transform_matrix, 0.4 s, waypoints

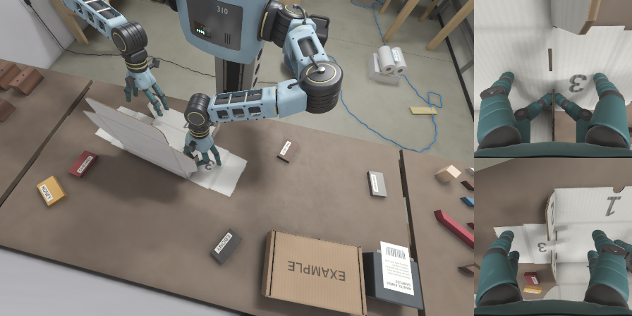R 390 -126 890, 18 0 -98, 0 100 1, 112, tips 19 -66 131, 19 66 131, -19 66 131, -19 -65 132. L 469 121 818, 18 -1 -98, 1 100 -1, 112, tips 18 68 130, 19 -66 131, -19 -6 129, -19 8 129. Base. Camera 728 349 1489, -43 -15 -89, -43 90 6
right matrix: -0.984 0.002 0.178 0.390 0.003 1.000 0.005 -0.126 -0.178 0.005 -0.984 0.890; gripper: 0.112; thumb: 0.019 -0.066 0.131; index: 0.019 0.066 0.131; middle: -0.019 0.066 0.131; ring: -0.019 -0.065 0.132
left matrix: -0.983 0.006 0.181 0.469 0.004 1.000 -0.006 0.121 -0.181 -0.005 -0.983 0.818; gripper: 0.112; thumb: 0.018 0.068 0.130; index: 0.019 -0.066 0.131; middle: -0.019 -0.006 0.129; ring: -0.019 0.008 0.129
base: 0.000 0.000 0.000

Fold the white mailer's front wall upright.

right matrix: -0.985 0.002 0.174 0.389 0.002 1.000 -0.003 -0.128 -0.174 -0.002 -0.985 0.874; index: 0.019 0.065 0.131; middle: -0.019 0.065 0.131
left matrix: -0.985 0.006 0.175 0.471 0.006 1.000 0.000 0.121 -0.175 0.001 -0.985 0.810; thumb: 0.019 0.066 0.131; middle: -0.019 0.006 0.124; ring: -0.019 -0.007 0.122
